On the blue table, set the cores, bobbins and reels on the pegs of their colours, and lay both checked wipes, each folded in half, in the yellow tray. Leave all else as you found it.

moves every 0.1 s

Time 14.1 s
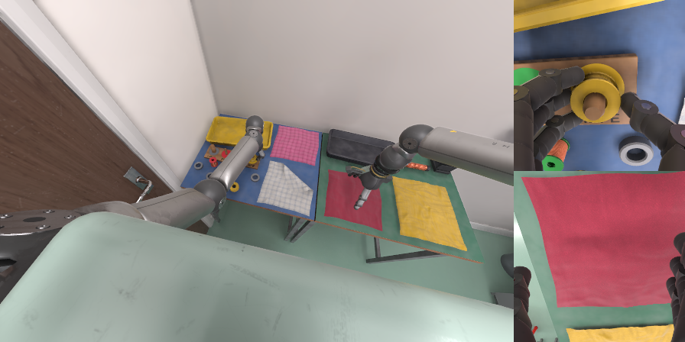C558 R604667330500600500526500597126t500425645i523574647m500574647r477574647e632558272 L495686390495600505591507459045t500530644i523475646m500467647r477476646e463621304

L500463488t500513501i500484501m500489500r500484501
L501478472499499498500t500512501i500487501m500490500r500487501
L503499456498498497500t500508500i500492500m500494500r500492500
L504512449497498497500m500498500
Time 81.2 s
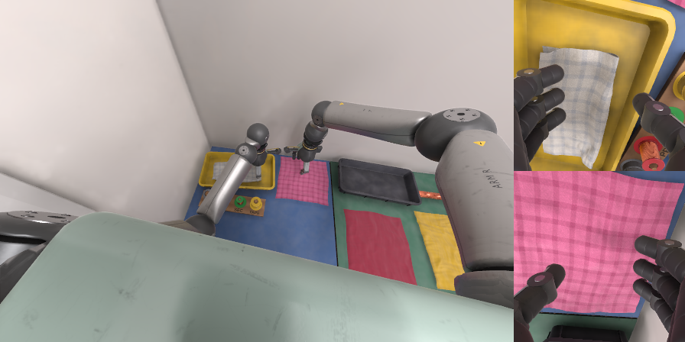C558 R552671365500600506493494600064t500458645i523540646m500540647r477540647e590563308 L501670361500600507507507400063t500541645i523460646m500460647r477460646e456635281

B518510432
B516509440
B513507451
B510506461
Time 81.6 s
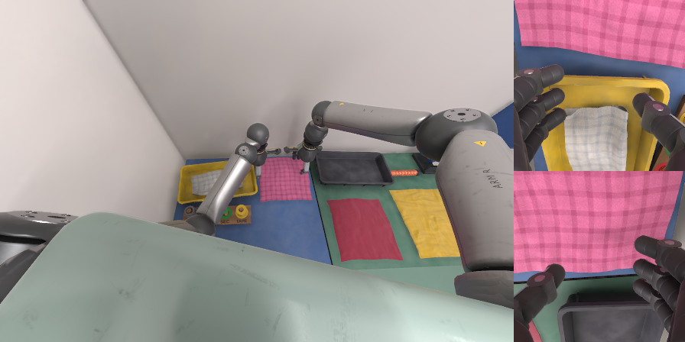C558 R552671365500600506493494600064t500458645i523540646m500540647r477540647e590563308 L501670361499600507507507400063t500541645i523460646m500460647r477460646e456635281

B507504474
B503502487
hold
hold
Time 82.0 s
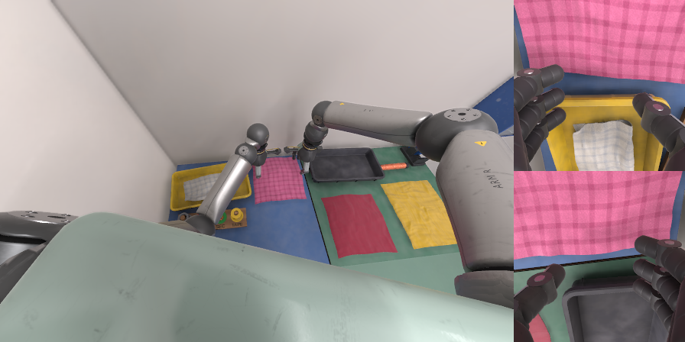C558 R551671365500600506493494600064t500458645i523540646m500540647r477540647e590563308 L501670360499600507507507400063t500541645i523460646m500460647r477460646e456635281

hold
hold
hold
R501507499499501500500 L500508499499500500500
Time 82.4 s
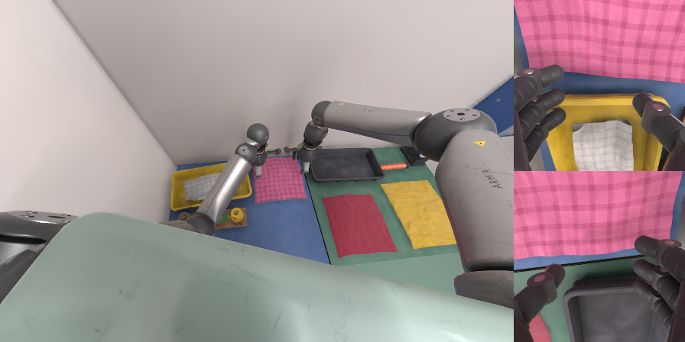C558 R552671365500600506493494600064t500458645i523540646m500540647r477540647e590563308 L501670361500600507507507400063t500541645i523460646m500460647r477460646e456635281

R503516497498501500500 L500517498498500500500
R505530496497502500500 L500530498497499500500
R507539496496503500500 L500540498496499499500
R505539497 L500540499497499499500
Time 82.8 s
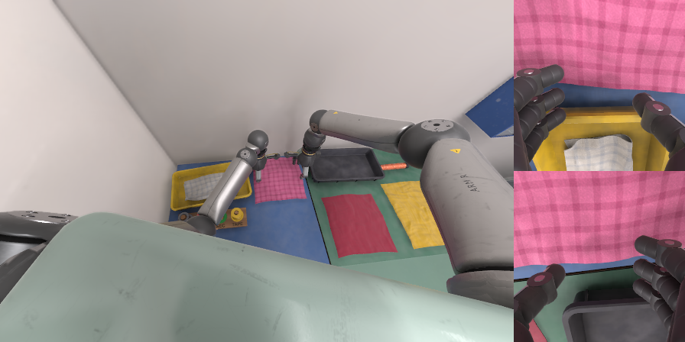C558 R554683364500600501496499600064t500458645i523540646m500540647r477540647e585572308 L501682361500600502508502400063t500541645i523460646m500460647r477460646e457635280

R503532498499501499500 L500534499
R501522498 L500523499
R499514498500500500500 L499515498
R500506499 L499506499
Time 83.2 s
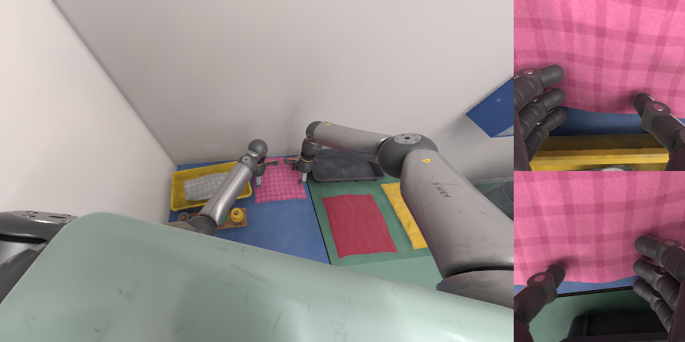C558 R555694364500600500497500600064t500458645i523540646m500539647r477540647e579579308 L501694360500600501508501400063t500541645i523460646m500460646r477460646e457635280

hold
Rm500501500 Lt500501500
Lm500501500
Rt500502500i500498500m500498500r500498500 Lt500498500i500502500m500502500r500502500
R500502498t500505500i500495500m500495500r500495500 Lt500495500i500505500m500505500r500505500
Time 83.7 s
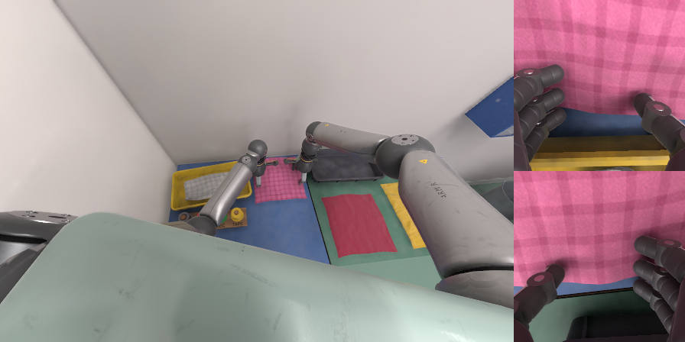C558 R555694364500600500497500600064t500458645i523539646m500539646r477540647e579580308 L501694361500600501508501400063t500541645i523460646m500460646r477460646e457635281

Rt500509500i500492500m500491500r500491500 Lt500491500i500509500m500508500r500509500
R501502498t500512500i500489500m500488500r500489500 Lt500488500i500511500m500512500r500511500
Rt500500499i500488500m500488500r500488500 L499502499t500499500i500512500m500512500r500512500
Rt500498500i500488500m500488500r500488500 Lt500502500i500512500m500512500r500512500
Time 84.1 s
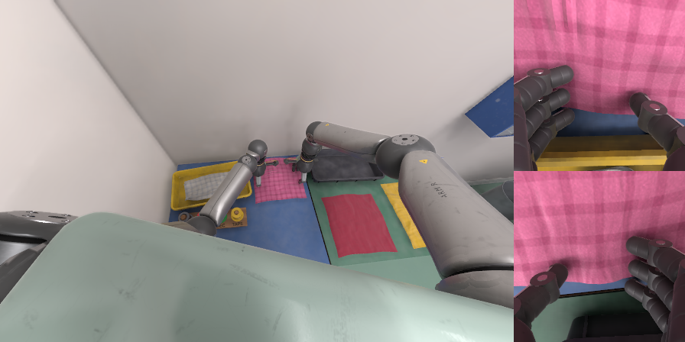C558 R555694365500600500497500600055t500461645i523531647m500533647r477530647e579580309 L501694361500600501508501400054t500538645i523470647m500466647r477471647e457635281

Ri500488500m500488500r500488500 Li500512500m500512500r500512500
Ri500488500m500501500r500489500 Li500512500m500501500r500511500
Rt500507499i500498499m500498499r500499499 Lt500488498i500502499m500505499r500502499
Rt500519497i500496498m500492498r500496498 Lt500476495i500505497m500510497r500505497
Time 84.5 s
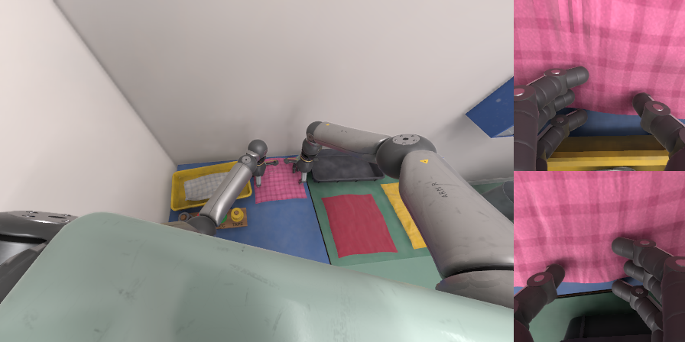C558 R555694365500600500497500600055t500459645i523520647m500531647r477518647e580579308 L501694361500600502508502400053t500540645i523482647m500469647r477483646e457635280

Rt500529493i500492496m500485497r500492496 Lt500468491i500508496m500517496r500508496
Rt500529492i500489496m500482496r500489496 L499502498t500473491i500510496m500518496r500510496
Rt500523493i500489497m500482497r500489497 Lt500481494i500510498m500516497r500510498
Rt500515495i500490498m500484497r500489498 Lt500488497i500509499m500513498r500509499
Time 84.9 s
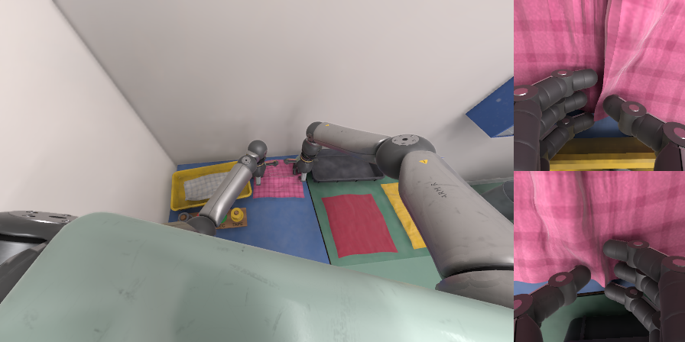C558 R555694364500600500497500600016t500486639i523511643m500519644r477510643e579580308 L501694361500600501508501400010t500510637i523490642m500483644r477491642e457635280

Rt500510498i500491499m500487498r500491499 Li500508499m500511498r500508499
Rt500508499i500492499m500490498r500492499 Lt500494499i500508499m500509499r500508499
Rt500507499i500492499m500492499r500493499 Lm500509498r500507499
Rt500505500m500492499 Lt500497500i500503500m500507499r500504500
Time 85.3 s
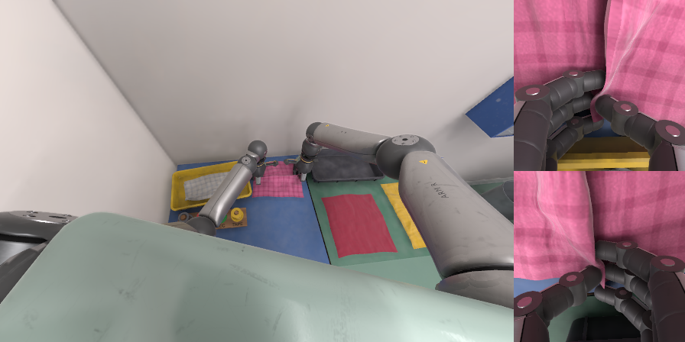C558 R555695364500600500497500600000t500493638i523503642m500511644r477500642e579580308 L501694360500600501508501400000t500505637i523498642m500488644r477499642e457635280

Rt500502501i500496500m500493499r500498501 Lt500501502i500501501m500506499r500501501
Rt500498502i500499501m500494500r500501502 Lt500504503i500499502m500504500r500498502
Rt500496503i500500502m500496500r500502503 Lt500506504i500498502m500503500r500497502
Rt500495503r500502502 Lt500507504i500498502m500502501r500497502
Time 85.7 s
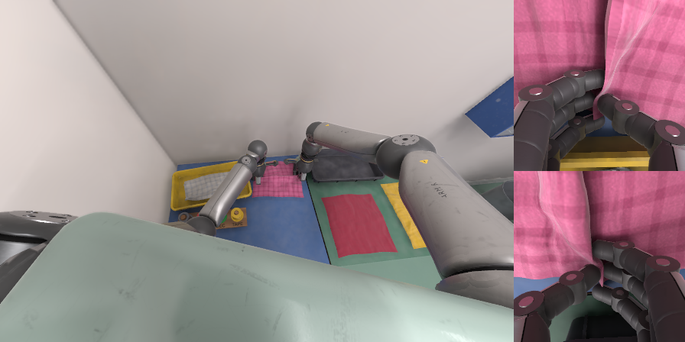C558 R555694364500600500497500600001t500491640i523502644m500510645r477499643e579580308 L501694361500600501508501400001t500508640i523497644m500490645r477499643e457635280

Rt500495503i500500501m500498500r500502502 Lt500506504i500498502m500501501r500497502
Rt500495503 Lt500505503i500498502m500500501r500497502
Rt500496502i500501501m500499501 Lt500504502m500499501
Rt500496501r500501501
Rt500497501
Rt500497501 Li500498501
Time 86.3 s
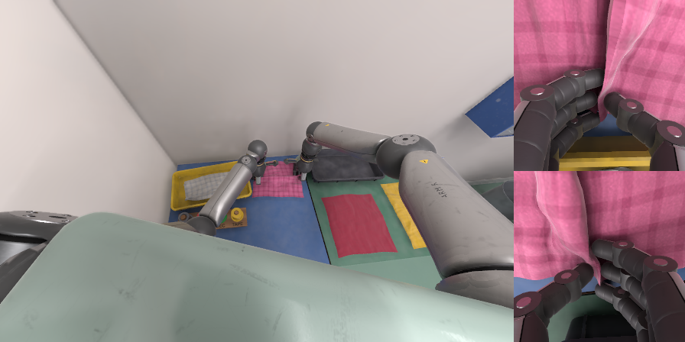C558 R555694364500600500497500600006t500485644i523503646m500509646r477502646e579580308 L501694361500600501508501400005t500513643i523497645m500490645r477496646e457635280

Ri500501501 Lt500504502m500499501
Rt500497501i500503501m500501501r500502501
R500499498t500491501i500513502m500510502r500513502
R499497497t500482501i500521501m500519501r500527501
R499496498t500480501i500524501m500525501r500531500 Lr500500501
R499495499t500484500i500519499m500525499
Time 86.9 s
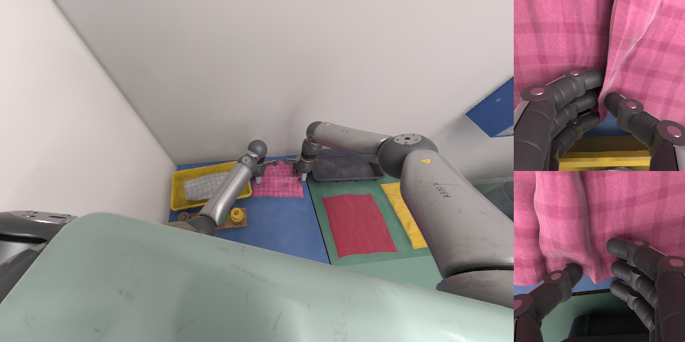C558 R555693364500600500496500600033t500472645i523519647m500523647r477522647e580579308 L501694361500600501508501400005t500514643i523497646m500491645r477496646e457635280

R499494498i500517500m500514500r500514500
R498494496r500506500e501494501 Lt500503501
R498495495i500507500m500501500
R497496495
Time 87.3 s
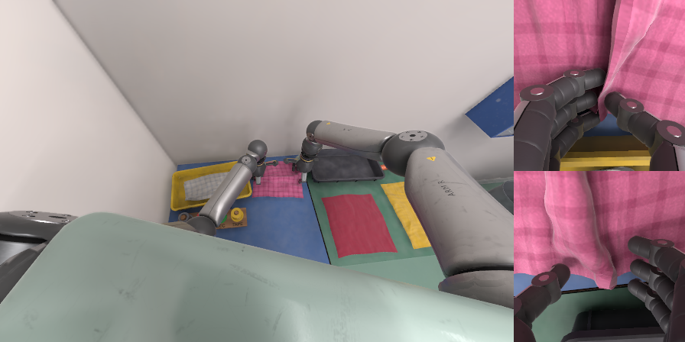C558 R554692363500600500496500600056t500463645i523535647m500537647r477535647e582577308 L501694361500600501508501400006t500514644i523496646m500490646r477496646e457635280

R497497495
R496498494
R497498494
R497499495
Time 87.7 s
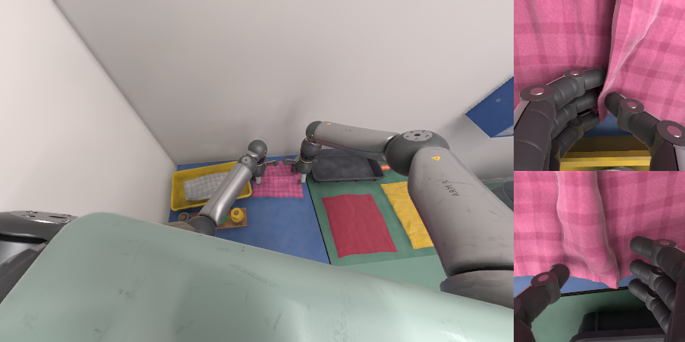C558 R553691361500600500496500600056t500463645i523536647m500536647r477536647e583576308 L501694361500600501508501400006t500514644i523496646m500490646r477496646e457635280

hold
hold
hold
R499502498
R498506498
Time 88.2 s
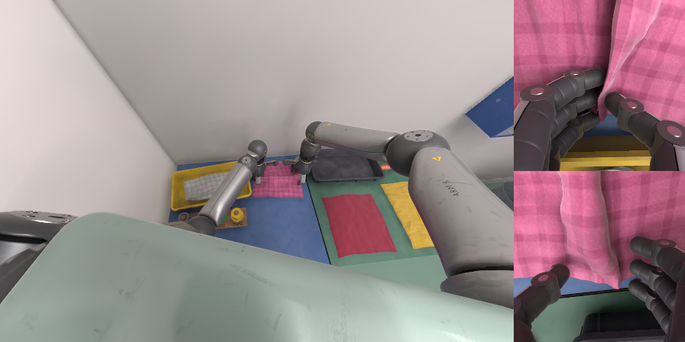C558 R552691360500600500497500600056t500463645i523536647m500536647r477536647e583577308 L501694361500600501508501400006t500514644i523496646m500490646r477496646e457635280

R498508499
R499507499
R500504499
hold
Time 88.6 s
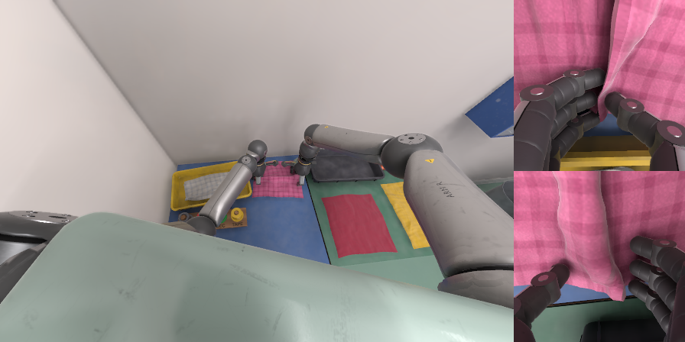C558 R552694361500600500497500600056t500462645i523536647m500536647r477535647e582579308 L501694361500600501508501400006t500514644i523496646m500490646r477496646e457635280

Rr500501500
hold
Rt500502500i500498500m500498500r500498500
Rt500505500i500495500m500495500r500495500
R501501498t500509500i500491500m500492500r500491500
Rt500512500i500489500m500489500r500488500
Rt500512500i500488500m500488500r500488500
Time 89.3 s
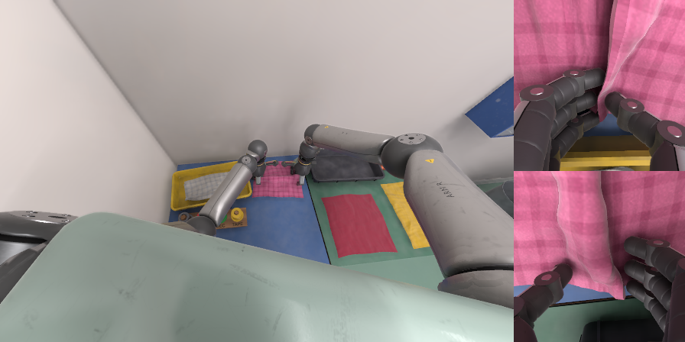C558 R552694361500600500496500600045t500467645i523529647m500529647r477532647e582579308 L501694361500600501508501400006t500514644i523496646m500490646r477496646e457635280

Rt500512500i500488500m500488500r500492500
R501502498t500513500i500489500m500489500r500502500
Ri500495500m500495500
Rt500502499i500499500m500499500r500498499
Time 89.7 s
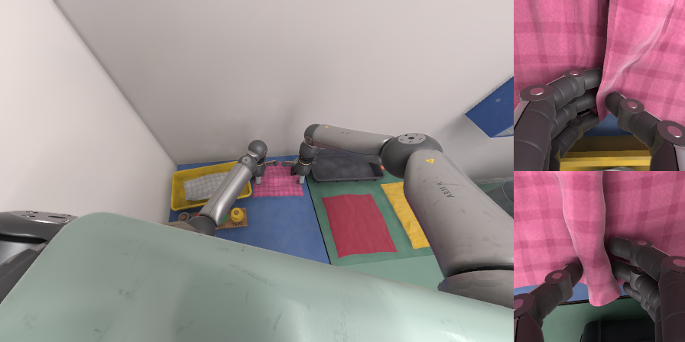C558 R552694361500600500496500600024t500476646i523517647m500517647r477531647e582579308 L501694361500600501508501400006t500514644i523496646m500490646r477496647e457635281

Rt500512496i500495498m500495498r500489498
Rt500521491i500490496m500490496r500483497
Rt500528487i500486495m500486495r500482496
Rt500522489i500489496r500486496
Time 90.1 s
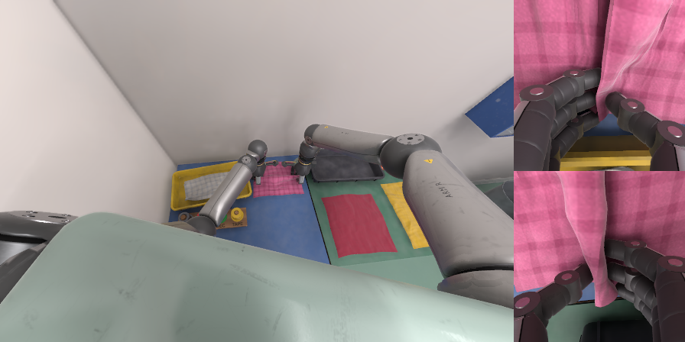C558 R552694361500600500497500600001t500491640i523509644m500510644r477519645e581579308 L501694361500600501508501400007t500515644i523496646m500490646r477496646e457635280

Rt500513494i500492498m500492498r500490498
Rt500508498i500496500r500496500
Rt500505499i500499500m500492498r500500501
Rt500502501i500500501m500493499r500502502
Rt500499501i500501501m500494499r500503501 Lt500501501m500500501r500501500
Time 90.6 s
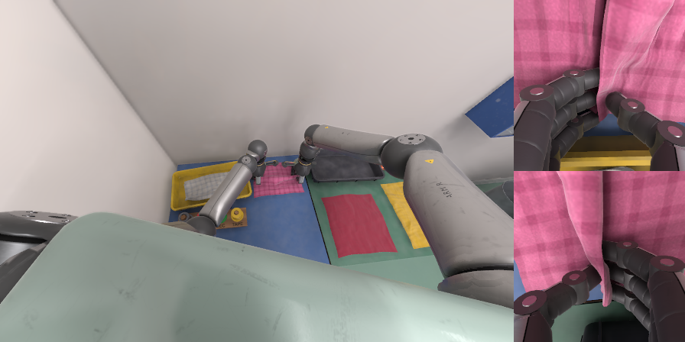C558 R552694360500600500497500600000t500494640i523505644m500511646r477512644e582579308 L501694361500600501508501400007t500515644i523496646m500490646r477496647e457635280

Rt500500501r500502501 L500503498499500500500t500497500i500501500m500502500r500502499
R500501500500501500500i500499501m500494499 Lt500494498i500503499m500504499r500504498
Lt500492497i500504499m500505499r500505498
R500500499t500502500i500499500 L500502498t500492497r500505498
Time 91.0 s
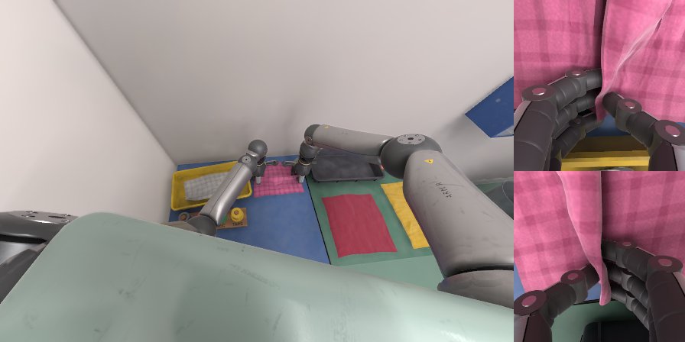C558 R552694361500600500497500600000t500493641i523505645m500510646r477513645e582579308 L501694361500600501508501400003t500511643i523498645m500491646r477499645e457635281

R500499499i500499500r500499501 Li500503499
R500498499m500494498r500499500 L500500498m500506498
R500493499t500503499i500499500 L500495498i500502499
R500486499t500504499m500493498r500499500 L500487498m500506498r500501500
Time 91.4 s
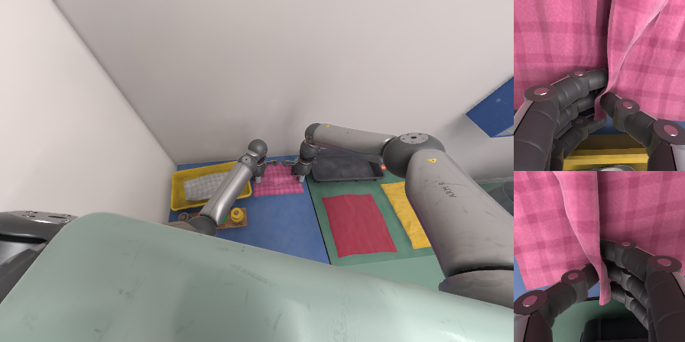C558 R552692360500600500497500600000t500493642i523505645m500510647r477512645e582578307 L501692360500600500508500400001t500510642i523500645m500491646r477502644e457635280

R499476499501500500500i500498499 L500476499501501500500t500495498
R499467498502500500500r500499500 L500468498502502500500
R500459498503500500500e518473500 L499460498503502500500i500501500r500501500
R499455499503501500500r500499500e517471499 L498455499503502500500m500506498
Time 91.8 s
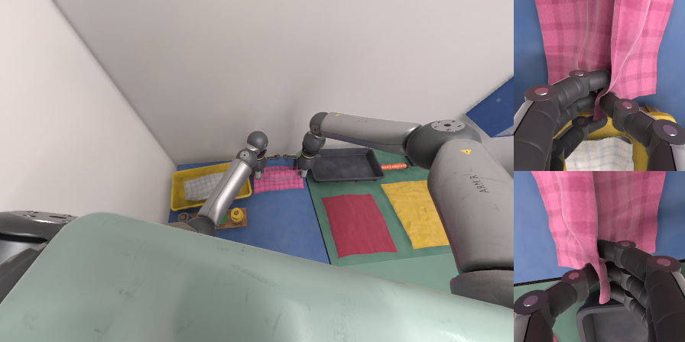C558 R552677360500600504497496600000t500493642i523504645m500510647r477512645e589569307 L501678360500600504506504400000t500509642i523501644m500491646r477502644e456635279

R494455500504501500500m500492497e513474499 L494454500504501501500
R486457502504500500500e505476500 L486456502504501501500
R472465506504500500500r500499500 L472466505504502500500i500502500
R459475508504500500500t500505499i500498500 L459476508505502500500
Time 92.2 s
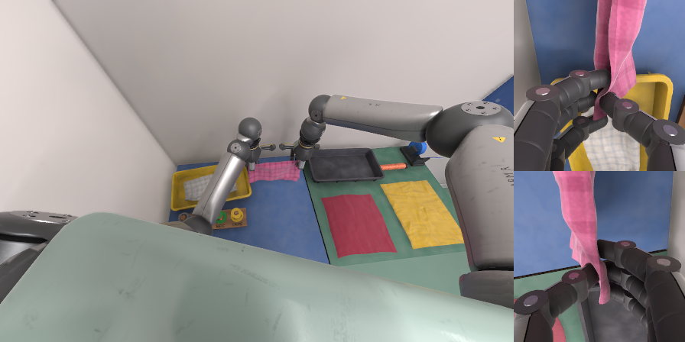C558 R543662363500600510498490599000t500493642i523504645m500510647r477511645e591560308 L492662362500599510503510401000t500509642i523501645m500491646r477503644e453635280

R451486509505500500500 L451487509505501501500r500501500
R450492511505500500500 L450493509504501501500m500507498
R450496511504500500500t500505498i500498499m500491497r500499500e458500511 L450496510504501500500
R451496510504500500500i500497499 L451496510504500500500
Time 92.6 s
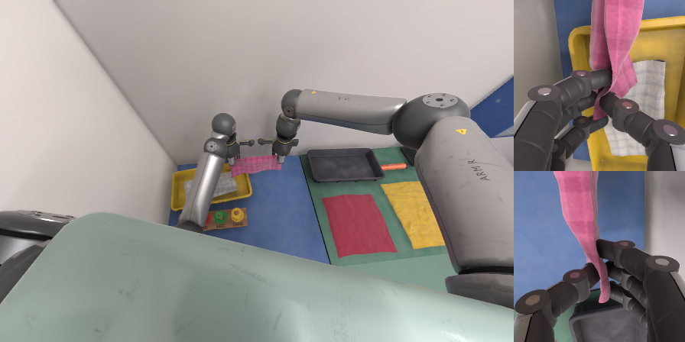C558 R522658368500599516498484599000t500493643i523503645m500511648r477510645e577559312 L471658367500599517502517401000t500509642i523502645m500491647r477503644e448637277

R450495510505499500500t500505498 L450495509505499501500
R451495510505499501500r500499500 L451495509505499501500t500495498
R454495509504500501500 L454496508504500501500
R461496507504500500500t500506498m500490497 L461496508504500501500
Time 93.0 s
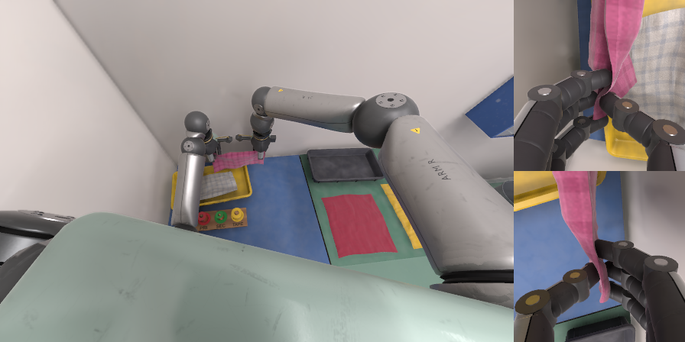C558 R502656373500598522498478598000t500493643i523502645m500511648r477510645e559560315 L451657371500597523503523403000t500509642i523502645m500491647r477503644e445638275

R473497505 L473497505
R483498503502499500500m500490496 L482497503502499501500
R493498501r500499500 L492498501
R500499499501500501500i500497499m500489496
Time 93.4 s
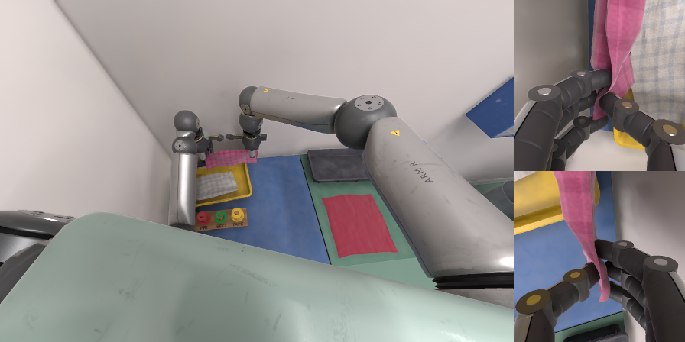C558 R495656374500597524497476597000t500493643i523502645m500511648r477509645e550561314 L444656373499597525503525403000t500509642i523502645m500491647r477503644e444638275

hold
Rt500507497
Rr500499500
hold
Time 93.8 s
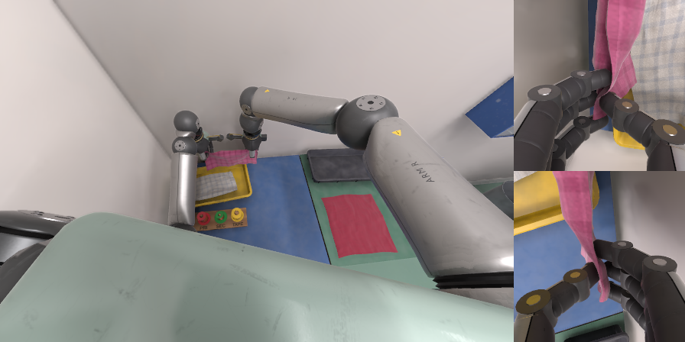C558 R495656374499597525497475597000t500493643i523502645m500510648r477508645e551561314 L444656373499597525503525403000t500509642i523502645m500491647r477503644e444638275

Re498498500
R503499498
hold
hold
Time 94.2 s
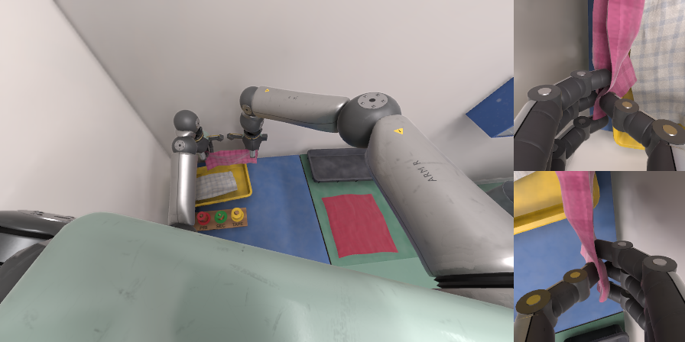C558 R496655374499597525497475597000t500493643i523502645m500510648r477508645e551560314 L444656373499597525503525403000t500509642i523502645m500491647r477503644e444638276

hold
hold
hold
hold
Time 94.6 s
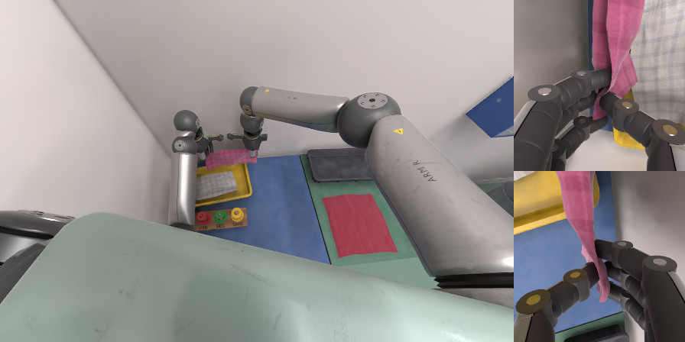C558 R496656374499597525497475597000t500493643i523502645m500510648r477508645e551560314 L444656373499597525503525403000t500509642i523501645m500491647r477503644e444638276

hold
Li500502499
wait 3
B500500502
B499501513
B498502530
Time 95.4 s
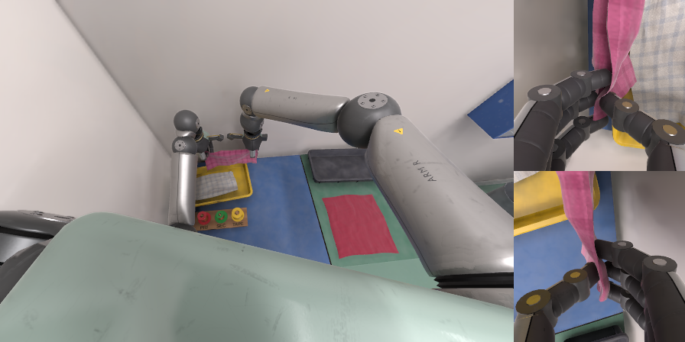C558 R496656374499597525497475597000t500493643i523502645m500510648r477508645e551560314 L444656373499597525503525403000t500509642i523502645m500491647r477503644e443638275

B498502545
B497503550
B497503544
B498502529
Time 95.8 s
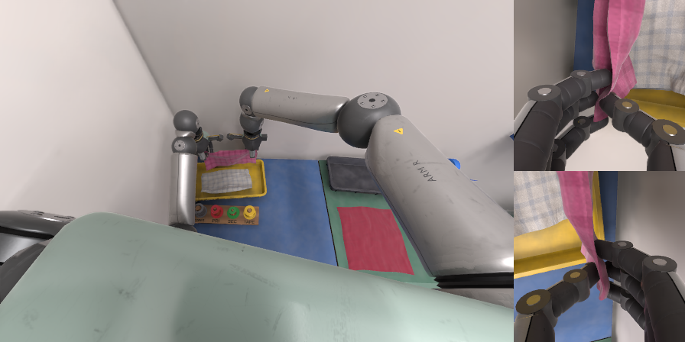C558 R496656374499597525497475597000t500493643i523502645m500510648r477508645e552560314 L444656373499597525503525403000t500509642i523502645m500491647r477503644e445638275

hold
hold
hold
R501499499
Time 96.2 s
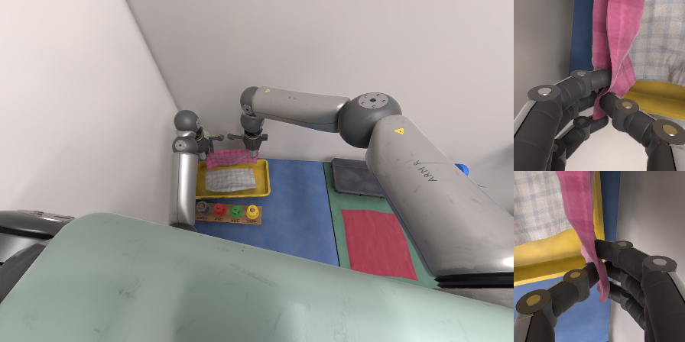C558 R496656374499597525497475597000t500493643i523502645m500510648r477508645e551560314 L444656373499597525503525403000t500509642i523502645m500491647r477503644e444638276

hold
hold
hold
hold
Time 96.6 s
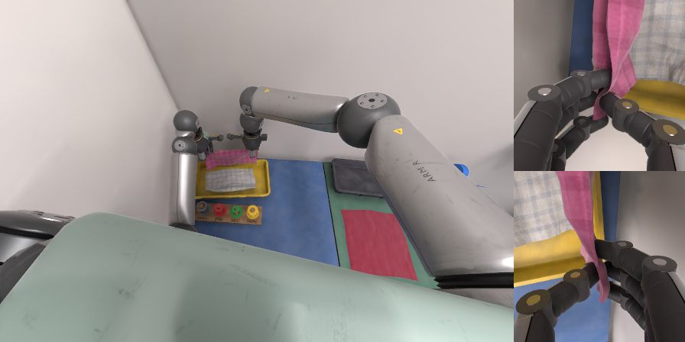C558 R496655374499597525497475597000t500493643i523502645m500510648r477508645e551560314 L444656373499597525503525403000t500509642i523502645m500491647r477503644e444638276

hold
hold
hold
hold
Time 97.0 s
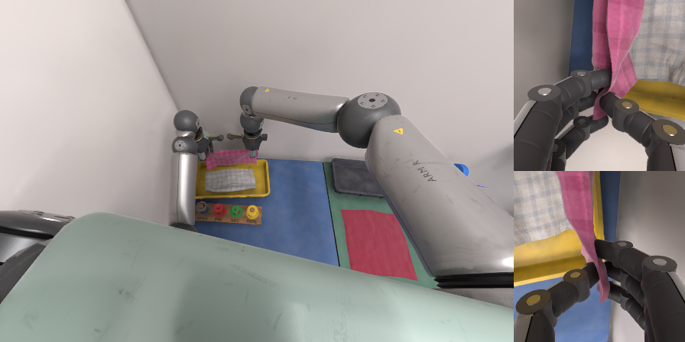C558 R496656374499597525497475597000t500493643i523502645m500510648r477508645e551560314 L444656373499597525503525403000t500509642i523502645m500491647r477503644e444638275

hold
hold
hold
hold
R500504497 L500505496
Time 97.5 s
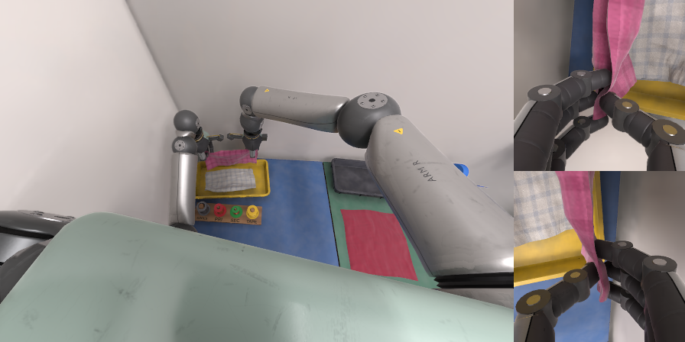C558 R496656374499597525497475597000t500493643i523502645m500510648r477508645e551560314 L444656373499597525503525403000t500509642i523502645m500491647r477503644e444638276

R500510495500499500500 L500511493500499500500
R500518493500498500500 L499519490500498500500
R499522495500498500500e499521496 L499523491501498500500
R499521502499500500500 L499520502500501500500
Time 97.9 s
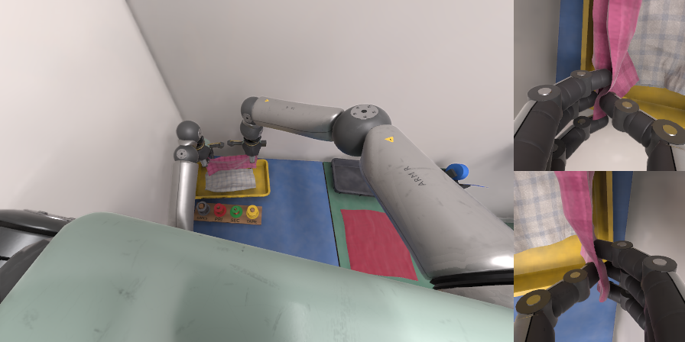C558 R495664373499597524495476597000t500493643i523502645m500510648r477508645e551566314 L444665370498597525505525403000t500509642i523502645m500491647r477503644e443639270

R500516509498503500500 L499513515498504500500
R500513506498504500500 L499509517497504500500
R501514496498503500500 L500510507498503500500
R502514483498501500500 L501512488498501500500
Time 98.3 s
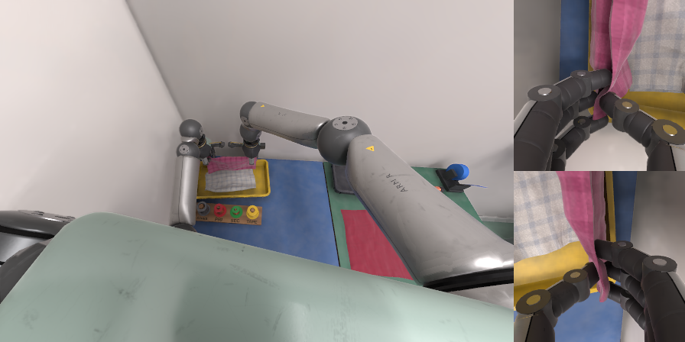C558 R495671373500598520499480598000t500493643i523502645m500510648r477508645e544571311 L444670374500598522501522402000t500509642i523502645m500491647r477503644e444638274

R503515472497499500500 L502514472498500500500
R503517468497498500500 L502516465497499500500
R503518470497498500500 L502518466497498500500
R502520475497498500500 L502520470497498500500
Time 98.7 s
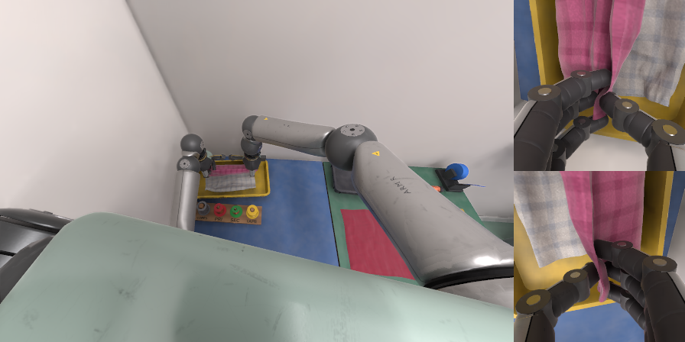C558 R495679362499599516497484599000t500493643i523502645m500510648r477508645e550576312 L444678361500598517503517402000t500509642i523502645m500491647r477503644e444640264

R501520478496498500500 L501521473497498500500
R501520480496498500500 L501521475496498500500
R502519481497499500500 L501521476496498500500
R502515485498499500500e497507498 L501516481497499500500
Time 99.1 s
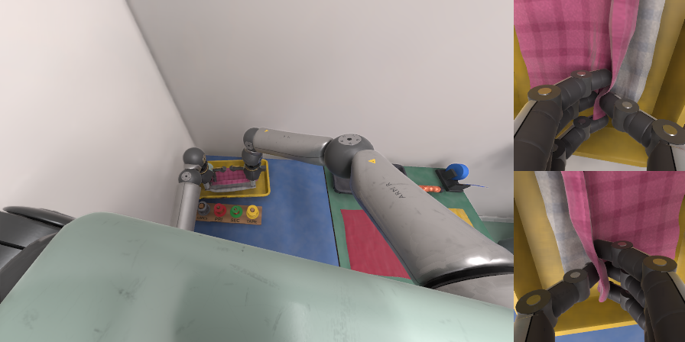C558 R496688354499599511495489599000t500493643i523502645m500510648r477508645e551581310 L444687351499599512506512401000t500509642i523502645m500491647r477503644e443640254

R501510489 L501511487498499500500
R501504495499500500500 L501506493
hold
R501499499
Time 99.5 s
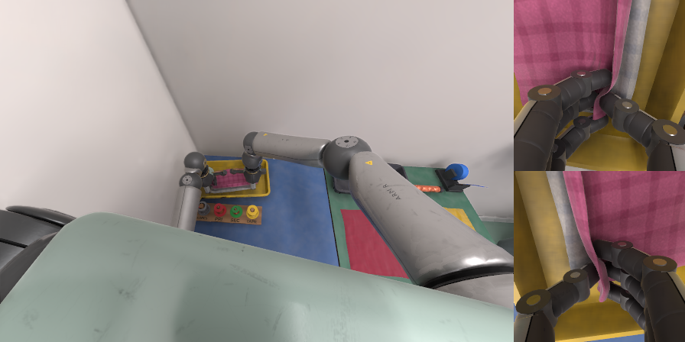C558 R496690352499600510494490599000t500493643i523502645m500510648r477508645e550582310 L444690349499599511506511401000t500509642i523502645m500491647r477503644e443640252

hold
Li500501500
Rt500497500i500507501m500499498r500507501 L500498499t500504500i500491501m500498499r500490502
R501498499t500479502i500522502m500516499r500520502 L500498499t500520503i500472503m500482501r500471504
Rt500472503i500535502m500527499r500527502 Lt500530502i500461501m500476500r500459502
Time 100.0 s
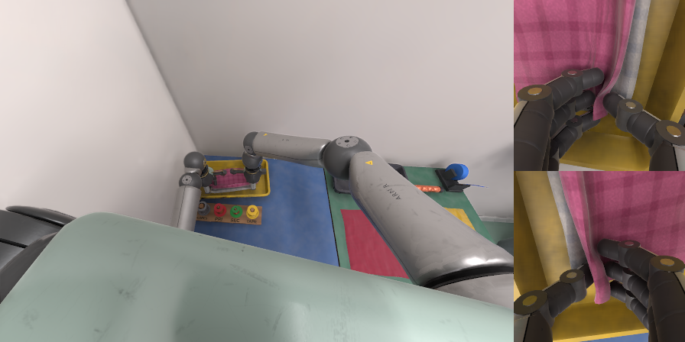C558 R496690352499600510494490599012t500486644i523512646m500516647r477518647e550582310 L444689349499599511506511401015t500517644i523488647m500484647r477489647e443640252

R500497499t500469501i500528501m500524499 L501497499t500529502m500472500
R500491500t500477500i500520500m500519499r500517500 L501491500i500479499
R501482501t500486499i500511499 L501484501i500490499r500490499
R501470502501499500500 L501475502
